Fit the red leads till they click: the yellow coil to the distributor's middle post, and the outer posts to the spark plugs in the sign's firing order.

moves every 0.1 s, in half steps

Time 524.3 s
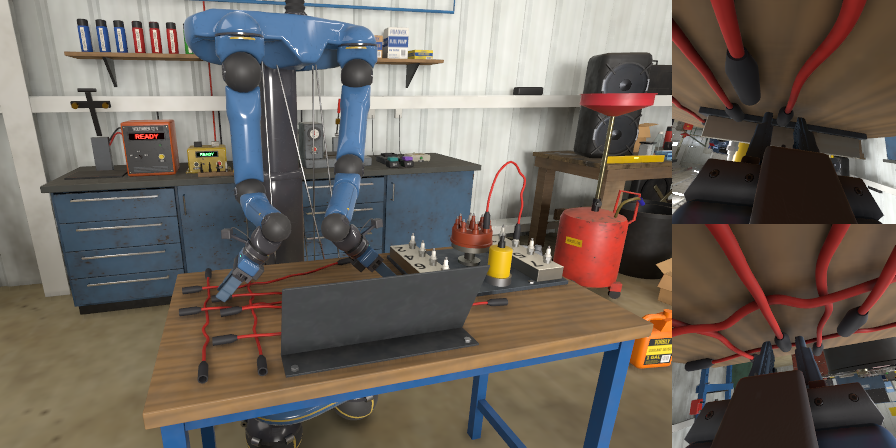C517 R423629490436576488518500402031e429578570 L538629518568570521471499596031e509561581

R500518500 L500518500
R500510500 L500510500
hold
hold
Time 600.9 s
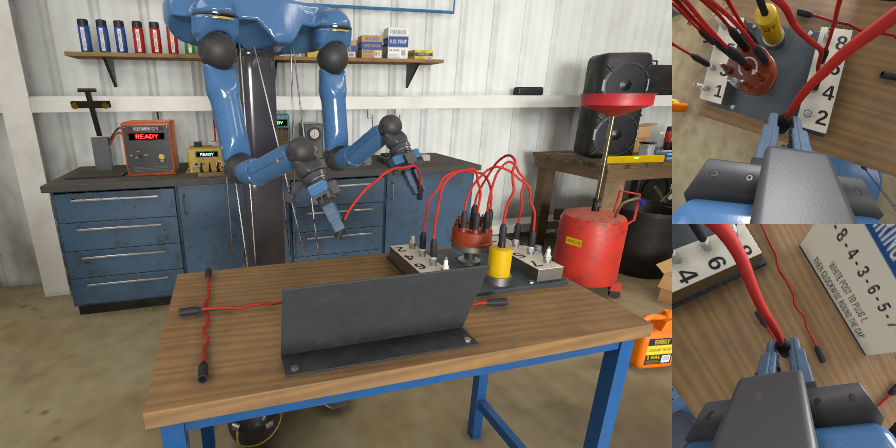C517 R502588502546583469486472405018e421560575 L565577564538584462410526466018e500561645

hold
hold
B501501500
B505507500
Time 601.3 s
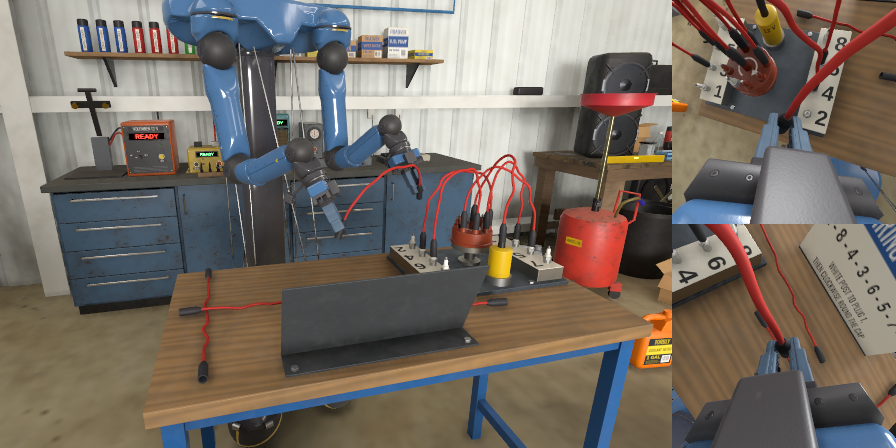C517 R502588502546583468486472405018e421560575 L565576564538584462410526466018e500561645

B513517500
B521528500
B526536500
B527538499
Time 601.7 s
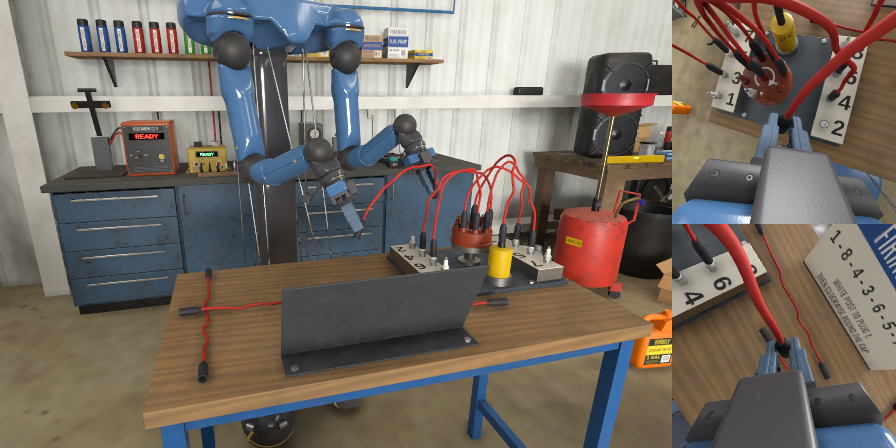C517 R517588502546583468486472405018e434560575 L580576564538584462410526466018e513561645

B525534499
B518525500
B509512500
L483490502
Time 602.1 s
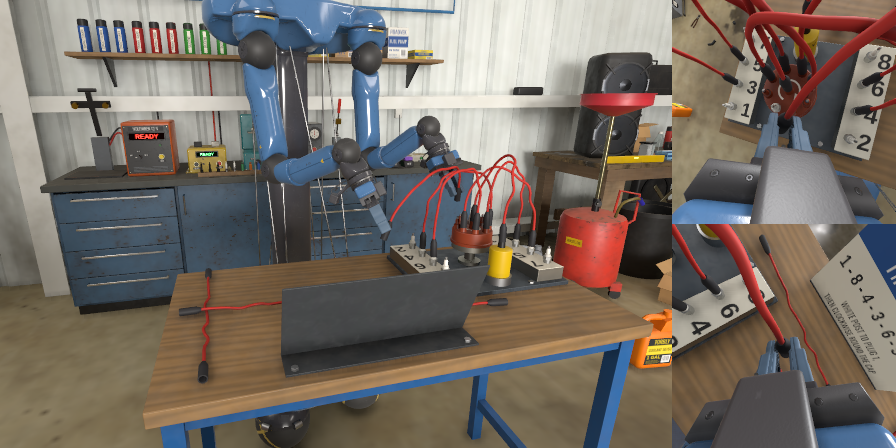C517 R531588501545584468486471405018e448560575 L594578563537585462409525466018e528561644

hold
hold
hold
hold
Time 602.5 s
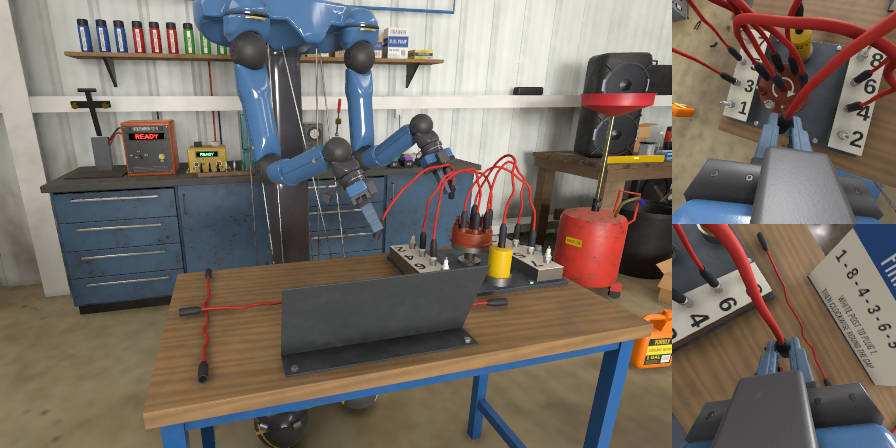C517 R527588501546583468486472405018e447560575 L590576563538584462410526466018e526561644

hold
hold
hold
hold
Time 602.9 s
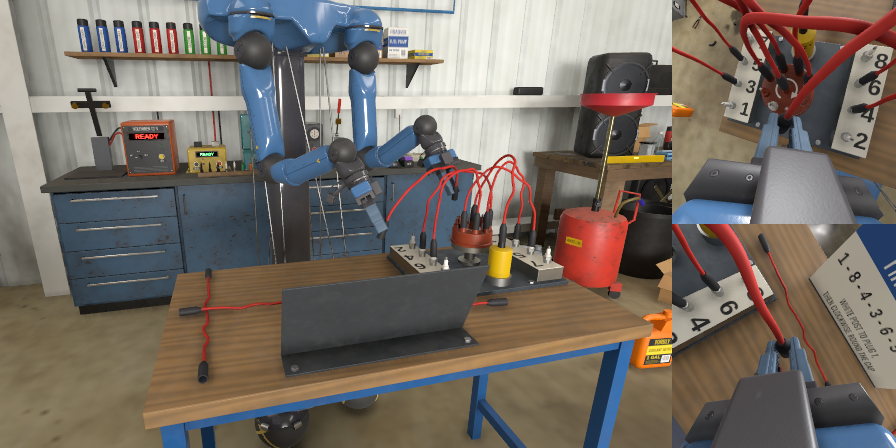C517 R529588501546583468486472405018e448560575 L592577563538584462409525466018e527561644

hold
hold
hold
hold
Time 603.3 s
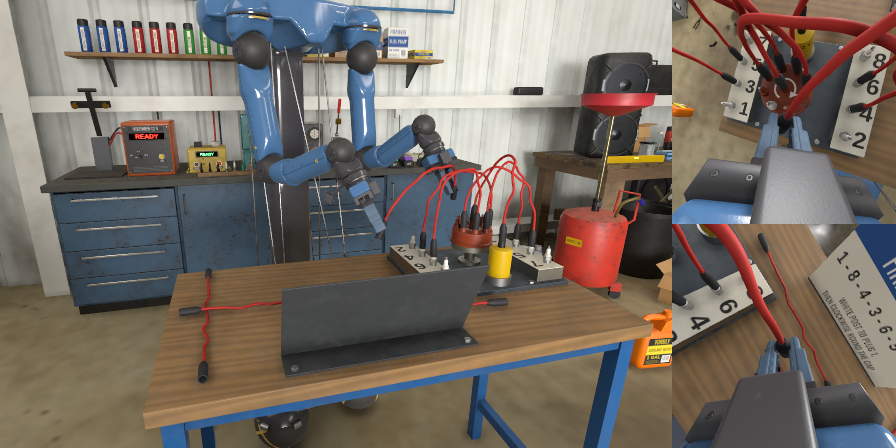C517 R529588501546583468486472405018e447560575 L592577563538584462409526466018e527561644

hold
hold
R528498503505502491500 L508488500489492501500
R564498509512504480500 L523478498479482501500
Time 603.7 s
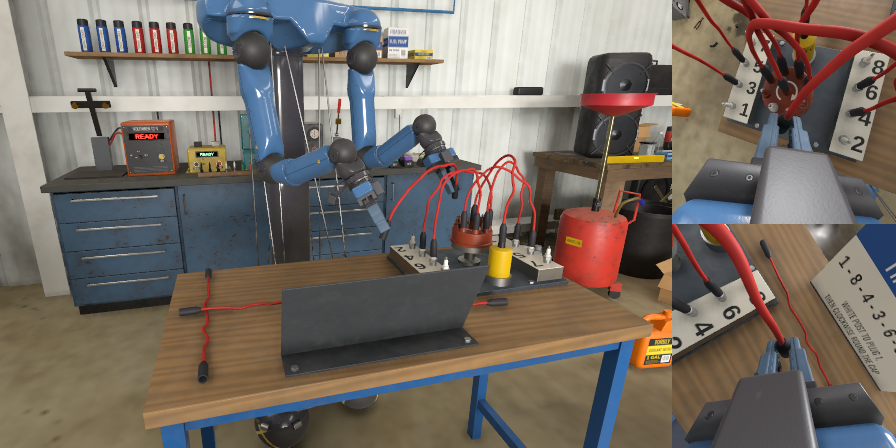C517 R533588502549582470484475405018e448559574 L593575563539582459411523461018e527561644

R592496512516504473500 L536476497471474500500
R608498513517504467500 L545480496465470501500
R614508514518506465500 L552498493462468502500
R610520515515506467500 L555518490464470503500
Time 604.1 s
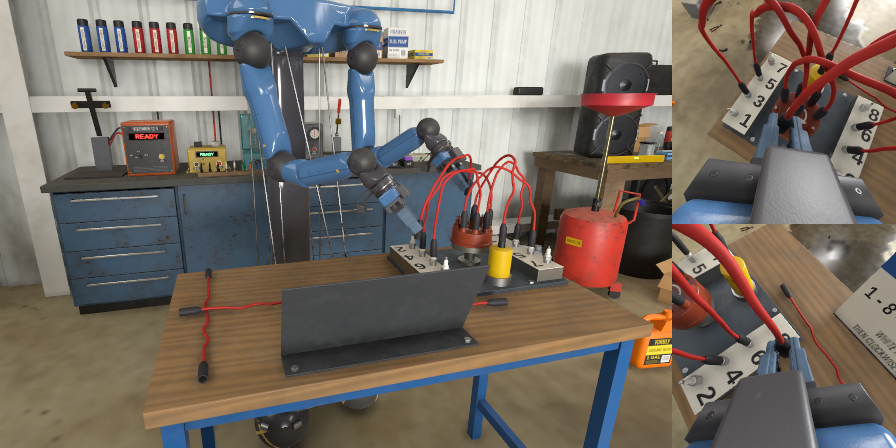C517 R557589505566572478476492403018e456557570 L603573562549571449422509438018e525562647

R593532509511504474500 L548534482471478500500
R574542501507502481500 L542544476480484499500
R552542498505502489500 L532542475488492499500
R535534495502500494500 L522536479
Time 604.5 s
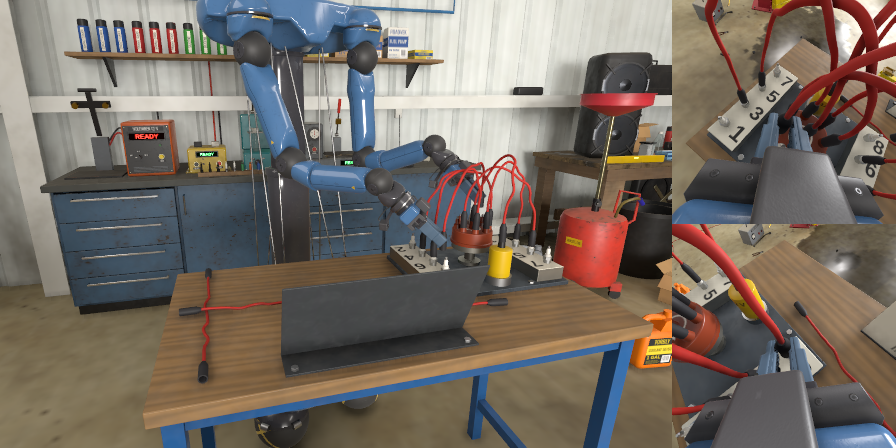C517 R571598505574565480474500404018e464553566 L612582557554564445429500430018e526562646

R518520496 L511520489500498500500
R504506499500500500500
L498500501
hold
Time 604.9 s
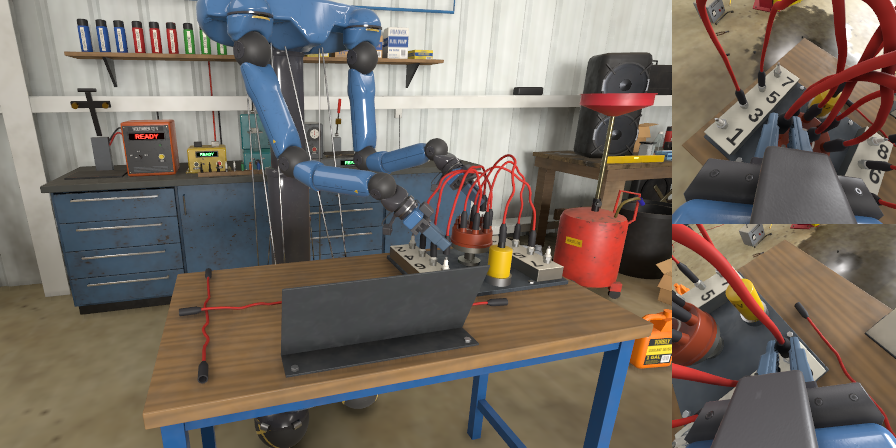C517 R573599505574564480474500403018e466552564 L613584556555564446429500429018e527561645

hold
hold
R502500501 L502500501
R504500501 L504500501
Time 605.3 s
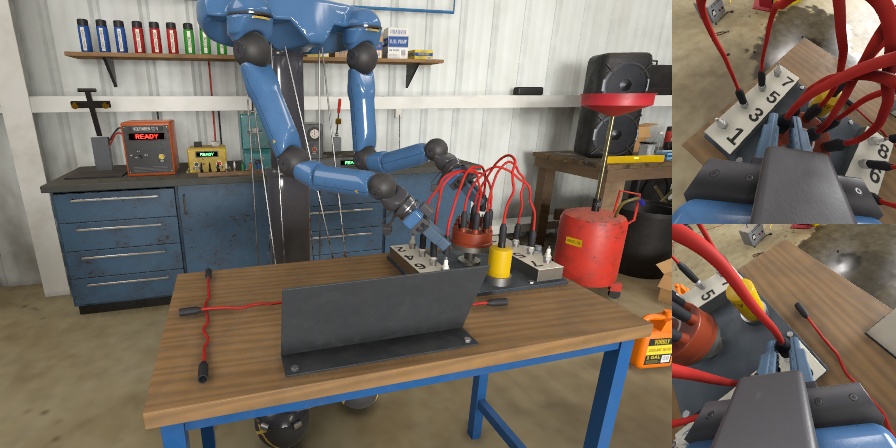C517 R573599505574564480474500403018e466552564 L613584556555564446429501429018e527561645

hold
hold
hold
R498504501501500498500 L498504499498500501500
R496510501499500496500 L498512499495500503500
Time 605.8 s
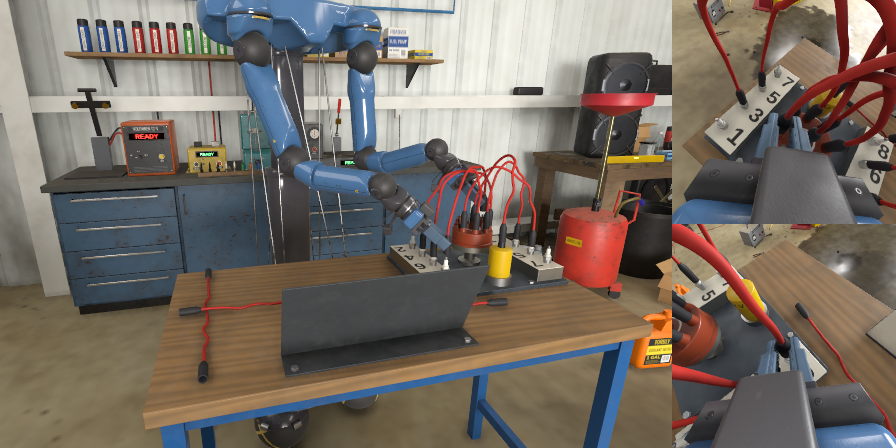C517 R573599505574564480474500403018e466552564 L613584556554564446429500429018e527561645

R496518499 L500520500
R500522500 L499524502
R500526500 L499526502
R500528500 L500526500
